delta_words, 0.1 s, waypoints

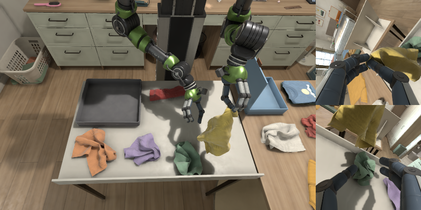R 191 711 397, 3 31 -95, -81 -55 -20, 45, tips 0 -31 145, 12 30 147, -12 31 147. L 276 502 326, 3 50 -87, -43 79 44, 0, tips 0 6 143, 12 -6 144, -12 -6 145. Base. Camera 868, 3 83 55, 100 -3 0

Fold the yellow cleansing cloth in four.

R right 1 up 1 near 2 tipnear 1 ccw 1 tipleft 2 open 2t500498500i500502500m500500500 L right 0 tipaway 0t500492497i500506498m500506497 B500500500
